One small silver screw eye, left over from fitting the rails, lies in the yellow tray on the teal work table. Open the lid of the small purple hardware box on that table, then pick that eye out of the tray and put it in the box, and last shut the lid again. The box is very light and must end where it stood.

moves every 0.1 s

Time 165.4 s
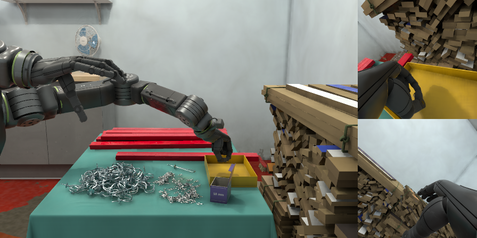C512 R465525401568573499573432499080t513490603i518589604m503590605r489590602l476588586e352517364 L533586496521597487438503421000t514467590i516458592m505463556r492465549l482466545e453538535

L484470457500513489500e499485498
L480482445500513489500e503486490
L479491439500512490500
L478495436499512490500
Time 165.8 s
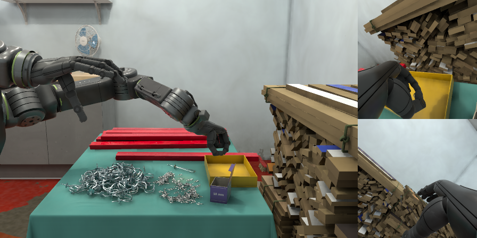C512 R465525401568573499573432499080t513490603i518589604m503590605r489590602l476588586e352517364 L528578481531594484429511430000t515467590i516458592m505463557r492465550l482466545e454533533

L478498438499511491500t501497499m500500499
L480498443499510492500t501496498i501504497r500499499l500500499
L484499456499508494500m500500498e507489477
L489499473
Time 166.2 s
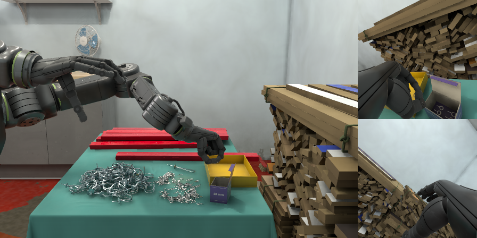C512 R465525401568573499573432499080t513490603i518589604m503590605r489590602l476588586e352517364 L523578463538590480423518438000t515467590i516458591m505463556r492465549l482466545e456530525

Lt500497499i500503498
Lt500498499m500500501
Lr500501501l501500501
Lm500500502
L500502500
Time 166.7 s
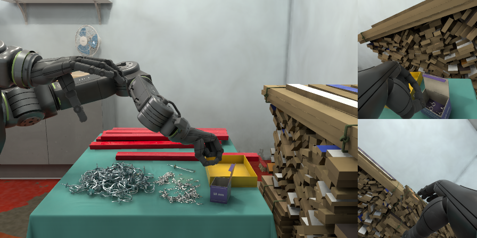C512 R465525401568573499573432499080t513490603i518589604m503590605r489590602l476588586e352517364 L521577460538590478422519440000t515467590i516458591m505463556r492465550l482466545e457529524

L504510499
L508519498
L509525497
L508525498i500502499
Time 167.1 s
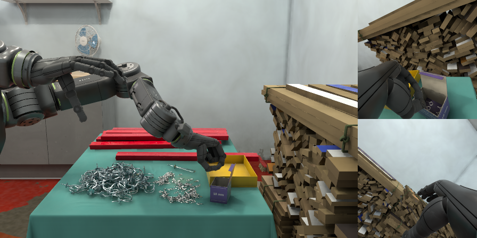C512 R464525401568573499573432499080t513490603i518589604m503590605r489590602l476588586e352517364 L523581459538590478422518440000t515467590i516458591m505463557r492465550l482466545e458530522

L505518499t500499500i500501500
L502510500t500501500i500499500
Lt500502500
Lt500503500i500498500
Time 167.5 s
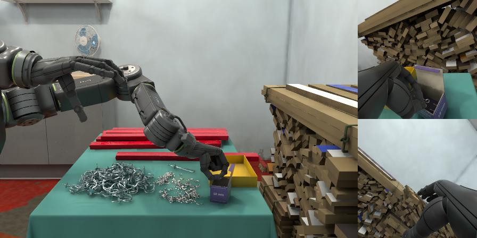C512 R465525401568573499573432499080t513490603i518589604m503590605r489590602l476588586e352517364 L525586459538590478422518440000t515468590i516457592m505463557r492465550l482466545e459531520

Lt500507500i499491500m500500502r500500502l500500501
Lt500505500m500501503r500501502
Lt500502500m500501503r500501503l500500501
Lm500501503l500500501
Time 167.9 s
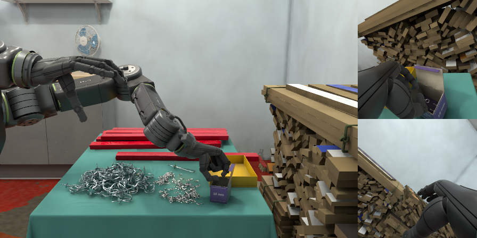C512 R465525401568573499573432499080t513490603i518589604m503590605r489590602l476588586e352517364 L525586459538590478422518440004t515473590i515449592m505464560r492466553l482466547e459531520

Lm500500503l500500501
Lr500500502l500500501
Ll500500501
Ll500500501
Ll500501502
hold
L496495500500501499500t500503500i500497500
L492486500500502499500
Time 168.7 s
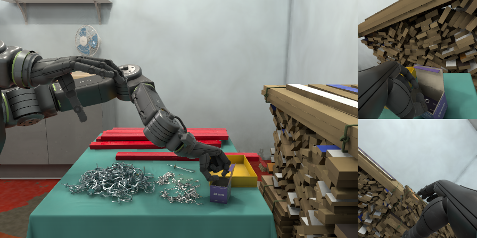C512 R465525401568573499573432499080t513490603i518589604m503590605r489590602l476588586e352517364 L525586459538590478422519440005t515473590i515448592m505464562r492466555l482467549e458531520

L490480499499505498500t499506500i499495500
L490481499497509498500i499496500
L492485499495514497500t499505500i499495500e492511526
L494489499494517496500t499505500i499495500e491520530
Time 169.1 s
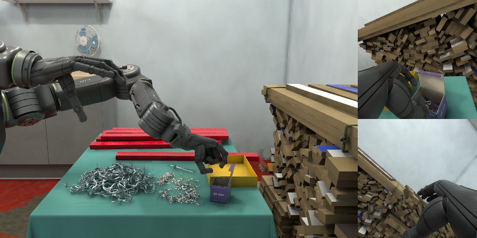C512 R464525401568573499573432499080t513490603i518589604m503590605r489590602l476588586e352517364 L522581458538588473418519446013t514479590i514442592m505464562r492466555l482467550e457532526

L496491499494518495500t500505500i500495500e490522530
L497492499494518494500t500506500i500495500e489522529
L498493500494519494500i500496500e488522528
L499494501493519495500t499506501i499494500e487518526
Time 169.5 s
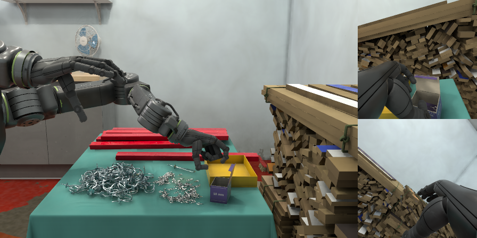C512 R465525401568573499573432499080t513490603i518589604m503590605r489590602l476588586e352517364 L521578457536584460410521462023t514486590i514436592m505464562r492466555l482467550e454539535

L500496502493519495500
L501497502493518495500t499506502i499494502
L502498503493518495500t500503501
L503498503494518495500t500506506i500494506
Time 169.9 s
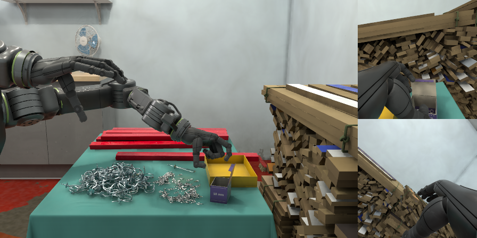C512 R465525401568573499573432499080t513490603i518589604m503590605r489590602l476588586e352517364 L522576457531579447405523479032t513491592i513429593m505464562r492466555l482467550e450543542

L503499504494518495500t500506506i500495506
L504500504494517495500t500506507i500494507
L505501506494517496500t500504504
L505501506494517496500t500505506i500495506
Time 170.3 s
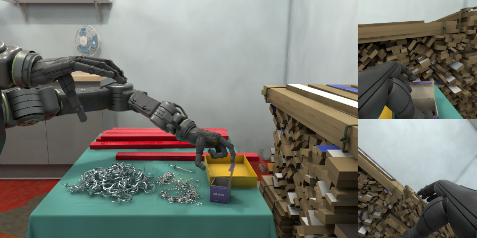C512 R465525401568573499573432499080t513490603i518589604m503590605r489590602l476588586e352517364 L523576458523574437404527496043t513498600i513422601m505464562r492466555l482467550e447546546

L506502506494517496500t500503504i500497504
L505503506494516496500t500507503i500495502
L504507506495516496500t500504501
L504510506495514496500t500507500i500494499
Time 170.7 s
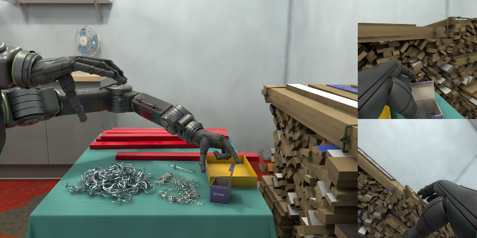C512 R465525401568573499573432499080t513490603i518589604m503590605r489590602l476588586e352517364 L524577460513570430406530512053t513505604i512416605m505464562r492466555l482467550e445548548

L502512506496509496500t500503500i500498500
L496513506497505497500t500504499i500497499
L487510507499502499500
L479505507502500502500
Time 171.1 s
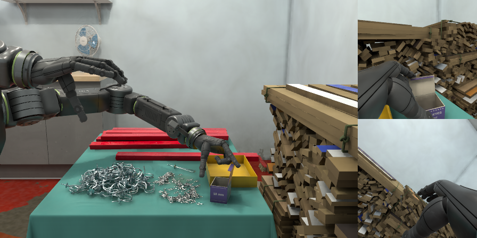C512 R465525401568573499573432499080t513490603i518589604m503590605r489590602l476588586e352517364 L524581461509567426408534519059t513510603i513413604m505464562r492466555l482467550e445549549

L474501508505499505500
L472501507507498508500i500498499
L473504507509498509500
L475509506510498510500
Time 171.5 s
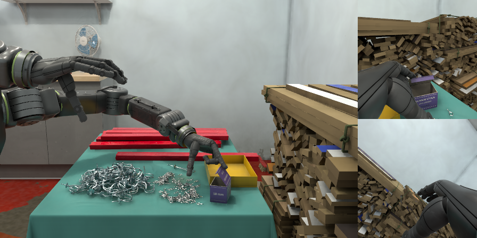C512 R465525401568573499573432499080t513490603i518589604m503590605r489590602l476588586e352517364 L516582464506572431406526520059t513510603i513414605m505464562r492466555l482467550e440551553

L479513505509498509500
L485515504507499507500
L490513502
hold
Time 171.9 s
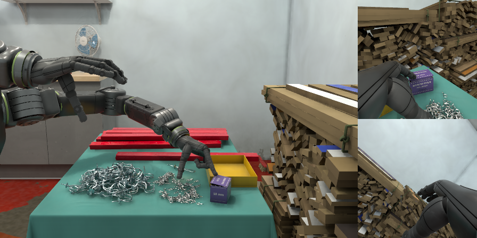C512 R465525401568573499573432499080t513490603i518589604m503590605r489590602l476588586e352517364 L511585466501577437404517520058t513510603i513414605m505464562r492466555l482467550e438552555

hold
hold
hold
Li500496499
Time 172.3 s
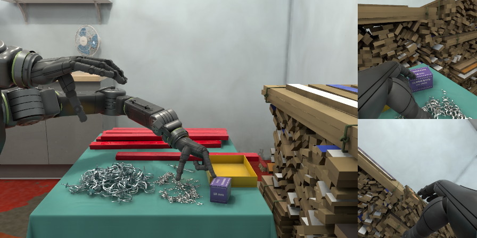C512 R465525401568573499573432499080t513490603i518589604m503590605r489590602l476588586e352517364 L510587466500578437403516520059t513510603i513414605m505464562r492466555l482467550e438552555

Li500496498
L499498500i500496499
L498486501i500499500
L495472502
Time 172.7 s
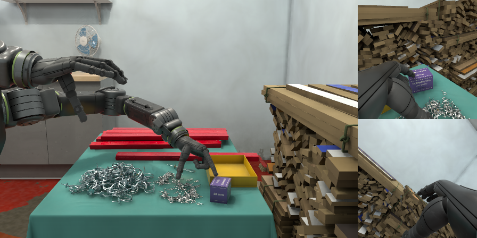C512 R465525401568573499573432499080t513490603i518589604m503590605r489590602l476588586e352517364 L510585466500578437403516520061t513510603i513410603m505464562r492466555l482467550e438552555

L487460504
L476454505
L463455506
L453459506e479514515
